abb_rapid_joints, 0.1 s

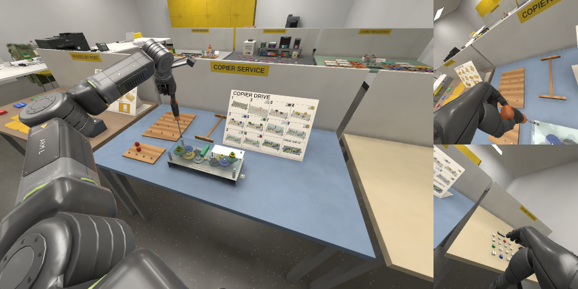R joints -31 63 46 131 58 -53 22, 405 -411 223, 42 2 -91, 91 5 42, 96, tips 15 -12 123, 21 106 124, 4 106 125, -13 107 122, -28 104 102. L joints 116 75 -98 81 63 -85 55, 484 599 294, 0 0 -100, -61 -79 0, 12, tips 15 -25 124, 16 -60 125, 7 -45 62, -11 -43 56, -22 -42 51. Torso joints 290. Base. Head 37 38. Camera 79 53 591, 60 47 -64, 60 -80 -2
T_ROB_R: MoveAbsJ [-30.7,63.2,45.8,131.2,57.7,-52.8,22.3], vmax, fine, tool0;
T_ROB_R: g_MoveTo 96.0;
T_ROB_R: Set_thumb [15.0,-12.1,123.1];
T_ROB_R: Set_index [21.1,105.7,124.2];
T_ROB_R: Set_middle [4.0,106.3,125.3];
T_ROB_R: Set_ring [-12.5,106.7,121.6];
T_ROB_R: Set_little [-28.2,104.4,102.2];
T_ROB_L: MoveAbsJ [116.2,75.1,-98.4,80.8,62.9,-84.7,55.4], vmax, fine, tool0;
T_ROB_L: g_MoveTo 12.4;
T_ROB_L: Set_thumb [15.4,-25.2,124.5];
T_ROB_L: Set_index [15.6,-60.1,125.1];
T_ROB_L: Set_middle [6.8,-44.9,62.3];
T_ROB_L: Set_ring [-10.6,-43.0,55.7];
T_ROB_L: Set_little [-22.4,-42.2,50.8];
Set_torso [290.0];
Set_base [0.0,0.0,0.0];
Set_head [37.0,37.9];

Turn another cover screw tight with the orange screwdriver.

T_ROB_R: MoveAbsJ [-30.7,63.2,45.7,131.2,57.6,-52.7,22.3], vmax, fine, tool0;
T_ROB_R: Set_thumb [14.9,-12.0,123.1];
T_ROB_R: Set_ring [-12.6,106.7,121.6];
T_ROB_L: MoveAbsJ [113.6,66.5,-98.6,73.6,57.7,-100.8,83.1], vmax, fine, tool0;
T_ROB_L: g_MoveTo 0.0;
T_ROB_L: Set_thumb [16.2,-35.9,122.3];
T_ROB_L: Set_index [16.8,-50.9,122.1];
T_ROB_L: Set_middle [6.8,-45.0,62.3];
T_ROB_L: Set_ring [-10.8,-43.1,55.4];
T_ROB_L: Set_little [-22.0,-42.2,50.9];
Set_torso [290.8];
Set_base [0.1,0.0,0.0];
